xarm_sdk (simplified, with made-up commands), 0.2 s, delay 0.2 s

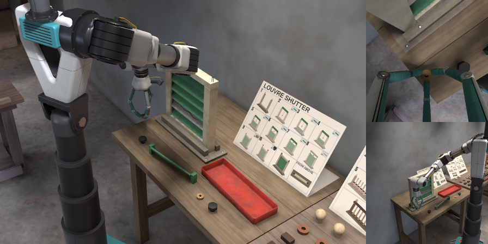R 517 71 71, -1 0 -100, -100 0 1, 21, tips 0 -18 199, 15 8 198, -14 7 198. Base. Camera -870 -965 1206, 71 42 -56, 52 -86 0
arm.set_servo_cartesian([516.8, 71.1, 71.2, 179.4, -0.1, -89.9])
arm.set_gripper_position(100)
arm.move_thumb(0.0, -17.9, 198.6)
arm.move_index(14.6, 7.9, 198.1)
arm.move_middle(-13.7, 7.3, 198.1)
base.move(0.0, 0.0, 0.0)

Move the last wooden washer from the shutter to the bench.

arm.set_servo_cartesian([518.4, 72.2, 13.4, 179.9, 0.0, -89.9])
arm.set_gripper_position(27)
arm.move_thumb(0.0, -3.9, 193.6)
arm.move_index(1.6, -4.1, 192.1)
arm.move_middle(-0.8, -3.8, 192.1)
base.move(0.1, 0.0, 0.0)
